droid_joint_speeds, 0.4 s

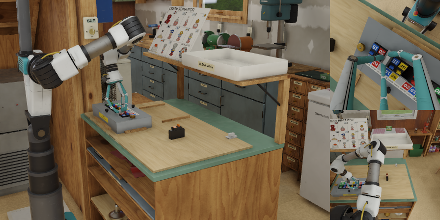R joints 119 11 -118 104 -75 82 173, 419 -14 962, 7 -31 -95, 0 95 -31, 20, tips 0 -10 196, 19 6 198, -19 5 198. Torso joints 346. Base. Camera -300 -1802 1558, 46 84 -30, 88 -48 -1

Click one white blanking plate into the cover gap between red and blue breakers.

[0.02, -0.03, -0.06, -0.05, 0.10, -0.03, -0.09, 0.97, 0.000, 0.000, 0.000, 0.000, 0.000, 0.000, 0.000, 0.000, 0.000, 0.002, 0.000, 0.000, 0.000]
